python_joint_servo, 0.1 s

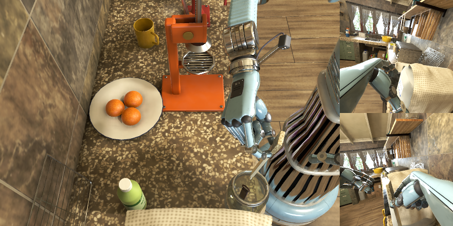R joints 97 19 -62 80 115 -33 29, 391 343 391, -61 45 -65, 47 87 15, 0, tips 18 73 127, 16 104 128, 7 68 74, -9 63 64, -21 62 56. L joints -52 95 96 142 69 -115 145, 310 449 415, 74 -2 -67, 5 -99 9, 108, tips 16 -23 126, 25 -155 127, 7 -155 127, -11 -156 122, -28 -156 103. Torso joints 460. Camera 544 629 983, 8 -53 -85, -100 -4 -7
right.servo_j([1.699, 0.334, -1.078, 1.394, 2.013, -0.577, 0.498])
right.gripper.move(0.000)
right.move_thumb(0.018, 0.073, 0.127)
right.move_index(0.016, 0.104, 0.128)
right.move_middle(0.007, 0.068, 0.074)
right.move_ring(-0.009, 0.063, 0.064)
right.move_little(-0.021, 0.062, 0.056)
left.servo_j([-0.911, 1.650, 1.671, 2.479, 1.197, -2.012, 2.530])
left.gripper.move(0.108)
left.move_thumb(0.016, -0.023, 0.126)
left.move_index(0.025, -0.155, 0.127)
left.move_middle(0.007, -0.155, 0.127)
left.move_ring(-0.011, -0.156, 0.122)
left.move_little(-0.028, -0.156, 0.103)
torso.move(0.460)

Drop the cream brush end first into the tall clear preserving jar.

right.servo_j([1.643, 0.298, -1.072, 1.376, 2.012, -0.546, 0.473])
right.move_thumb(0.018, 0.076, 0.126)
right.move_index(0.017, 0.099, 0.127)
right.move_middle(0.007, 0.068, 0.071)
right.move_ring(-0.010, 0.063, 0.062)
right.move_little(-0.020, 0.062, 0.055)
